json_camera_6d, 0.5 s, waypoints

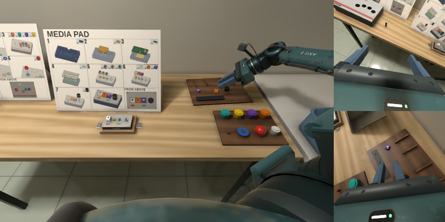R 231 -116 667, -68 38 63, 25 -68 69, 24. L -517 123 229, -19 -7 98, 97 -17 18, 110. Base. Head -29 45. Camera 457, 0 -71 -71
{"right": {"position": [0.231, -0.116, 0.667], "rotation": [-0.685, -0.627, -0.371, 0.254, -0.682, 0.686], "gripper": 0.024}, "left": {"position": [-0.517, 0.123, 0.229], "rotation": [-0.152, -0.983, -0.104, 0.969, -0.168, 0.178], "gripper": 0.110}, "base": [0.000, 0.000, 0.000], "head": [-0.504, 0.786]}

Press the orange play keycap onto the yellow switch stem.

{"right": {"position": [0.245, -0.112, 0.691], "rotation": [-0.685, -0.628, -0.370, 0.259, -0.684, 0.682], "gripper": 0.024}, "left": {"position": [-0.517, 0.123, 0.229], "rotation": [-0.152, -0.983, -0.103, 0.969, -0.168, 0.178], "gripper": 0.110}, "base": [0.000, 0.000, 0.000], "head": [-0.504, 0.786]}
